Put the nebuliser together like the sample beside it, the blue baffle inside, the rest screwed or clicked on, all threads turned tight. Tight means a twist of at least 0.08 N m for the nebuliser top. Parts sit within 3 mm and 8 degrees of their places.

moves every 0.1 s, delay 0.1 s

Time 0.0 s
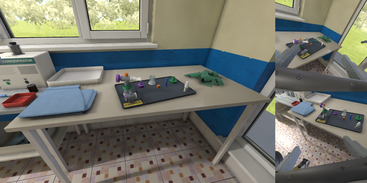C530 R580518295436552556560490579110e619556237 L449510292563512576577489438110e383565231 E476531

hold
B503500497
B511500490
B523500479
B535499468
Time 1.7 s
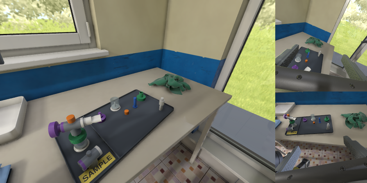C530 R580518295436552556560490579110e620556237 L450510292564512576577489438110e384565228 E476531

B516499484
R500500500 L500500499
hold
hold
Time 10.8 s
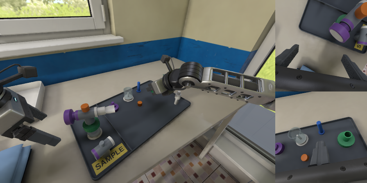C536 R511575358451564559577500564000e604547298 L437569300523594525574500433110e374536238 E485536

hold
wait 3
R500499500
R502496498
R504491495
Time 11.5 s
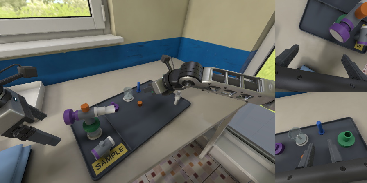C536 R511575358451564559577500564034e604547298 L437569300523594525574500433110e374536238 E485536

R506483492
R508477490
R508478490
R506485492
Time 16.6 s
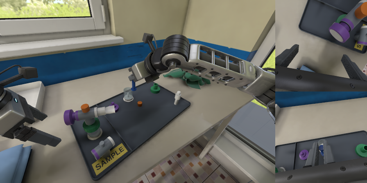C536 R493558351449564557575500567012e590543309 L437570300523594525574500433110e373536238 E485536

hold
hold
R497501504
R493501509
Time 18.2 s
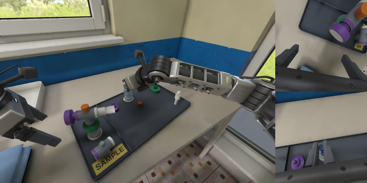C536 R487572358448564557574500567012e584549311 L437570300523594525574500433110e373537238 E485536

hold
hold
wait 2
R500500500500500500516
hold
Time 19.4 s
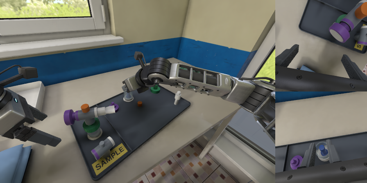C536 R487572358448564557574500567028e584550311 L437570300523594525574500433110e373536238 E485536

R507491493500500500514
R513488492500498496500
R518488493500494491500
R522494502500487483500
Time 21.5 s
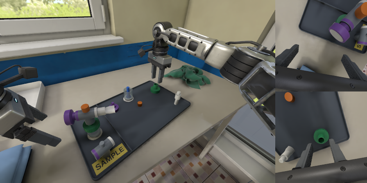C536 R523572373499600500451500587042e568530318 L437570300523594525574500433110e373536238 E485536

R499518500
R499523500
R500522500
R501516500
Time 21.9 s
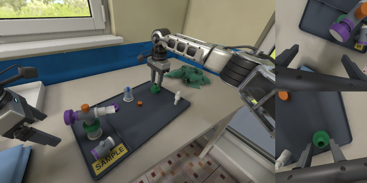C536 R523579373500600500451500587042e569533318 L437570300523594525574500433110e373537238 E485536

R500509500
hold
hold
R500500500500500500460
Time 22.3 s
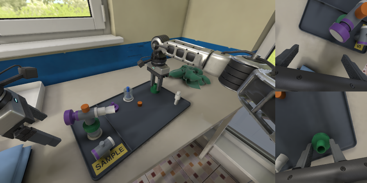C536 R523584373500600500451500587042e569535318 L437570300523594525574500433110e373536238 E485536

R500500500500500500460
R500500500500500500463
hold
hold
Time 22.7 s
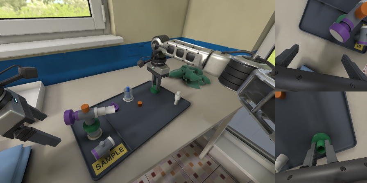C536 R523584373500600500451500587020e569535318 L437570300523594525574500433110e373536238 E485536

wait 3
R500494500500499500500
R499487499500497500500
R492477498500490500500
R484467496500480500500
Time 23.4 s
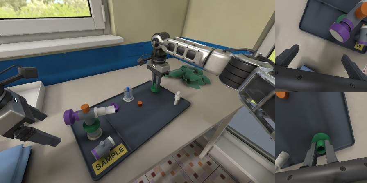C536 R522580373500600501448500585020e569534318 L437570300523594525574500433110e373536238 E485536

R475459492500468500500
R469456490500459500500
R466463489500455500500
R465474489500454500500
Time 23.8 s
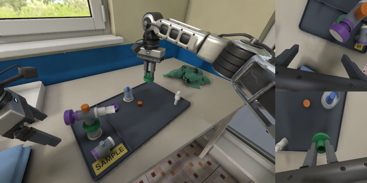C536 R511563370500600501413499549020e561526319 L437570300523594525574500433110e374536238 E485536

R465487489500453499500
R465495489500453500500
R465501489500454500500
R466503490500455500500
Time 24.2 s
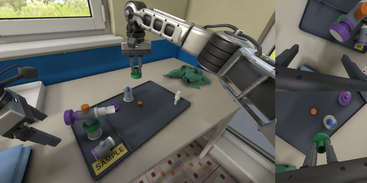C536 R496558365500600500402500482020e550522319 L437570300523594525574500433110e374536238 E485536

R471511492500462500500
R479518494501471500500
R489515496501483500500
R495507498
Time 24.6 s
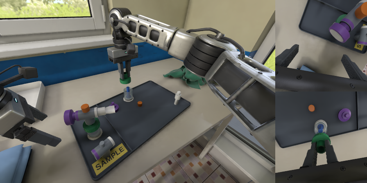C536 R485563361500600501423501436020e541523318 L437570300523594525574500433110e374536238 E485536

R499503500500499500500
hold
hold
hold
R503501496499500501500
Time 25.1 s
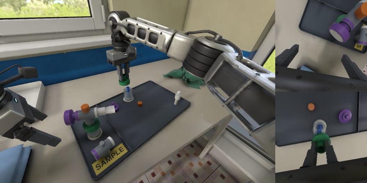C536 R484564361500600501425501434020e541524318 L437570300523594525574500433110e373536238 E485536

R507502492
R510502490
R509502489
R506504492
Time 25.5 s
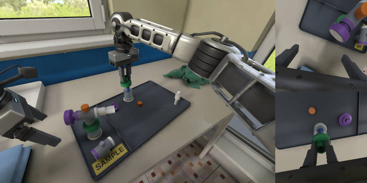C536 R487565359499600501425500434020e546526319 L437570300523594525574500433110e373536238 E485536

R503508496
R501513499
R500517500
R499515501
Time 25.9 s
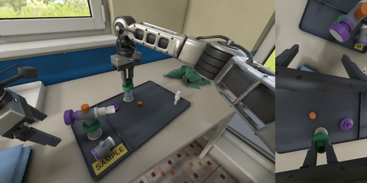C536 R488568356499600500425499434020e549528320 L437570300523594525574500433110e373536238 E485536

R500512500
R500507500
hold
hold
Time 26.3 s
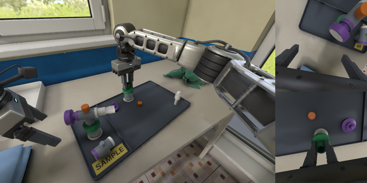C536 R488572357499600501425500434020e550530320 L437570300523594525574500433110e373537238 E485536

R500505500499522500500
R500505500499545500500
R500505500499555500500
R500505500499556500500
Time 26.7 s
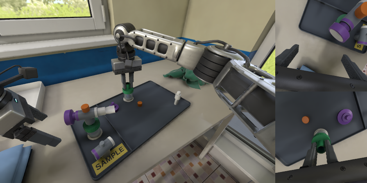C536 R488572357499600500404499471020e549530320 L437570300523594525574500433110e373537238 E485536

R500505500499556500500
R500505500499555500500
R500505500499555500500
R500505500499556500500
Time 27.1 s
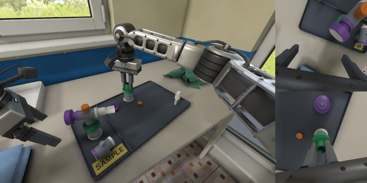C536 R488572357499600500413499549020e549530320 L437570300523594525574500433110e373537238 E485536

R500505500499556500500
R500505500498556500500
R500505500498556500500
R500505499499556500500
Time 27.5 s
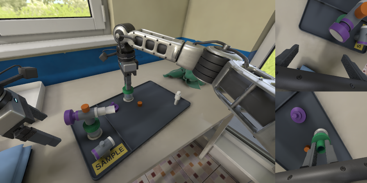C536 R488572357500600500477500597020e549530320 L437570300523594525574500433110e373537238 E485536

R500504499499555500500
R500504499499555500500
R500504499499556500500
R500504499499556500500
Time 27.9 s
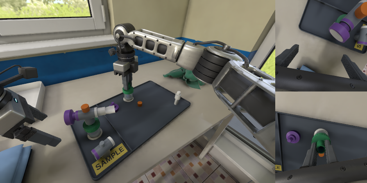C536 R488572357500600500555500584020e549530320 L437570300523594525574500433110e373537238 E485536

R500504500499556501500
R500504500499556501500
R500504500499556500500
R500504500499556500500
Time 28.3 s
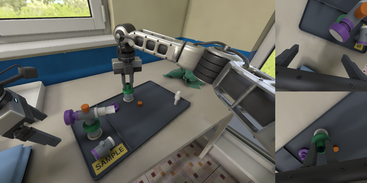C536 R488572357499600500599501517020e549531320 L437570300523594525574500433110e373537238 E485536

R500504500499555500500
R500504500499555500500
R500504500499556500500
R500503500500556500500
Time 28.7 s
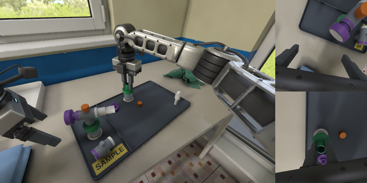C536 R488573357499600500580500440020e549531320 L437570300523594525574500433110e373537238 E485536

R500503500500556500500
R500503500499556500500
R500503500499556500500
R500503500499552500500
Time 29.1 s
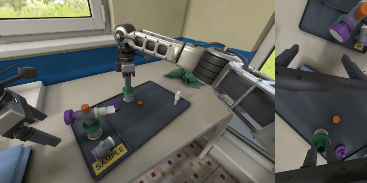C536 R488573357499600500510500401020e549531320 L437570300523594525574500433110e373536238 E485536

R500503500500533500500
hold
hold
hold
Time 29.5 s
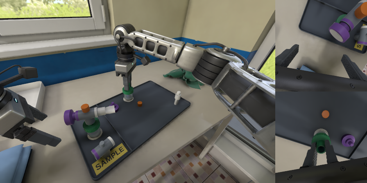C536 R488573357499600500472500404020e549531320 L437570300523594525574500433110e373536238 E485536

R500501500
R500500500
hold
R500500500500500500510
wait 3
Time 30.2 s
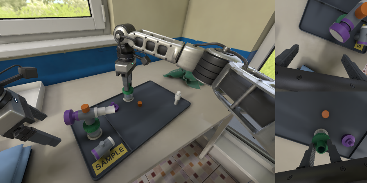C536 R488573357499600500472500404030e549531320 L437570300523594525574500433110e373536238 E485536

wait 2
R500500500500496500500
R500500500500478500500
R500500500500459500500
R500500500501450501500
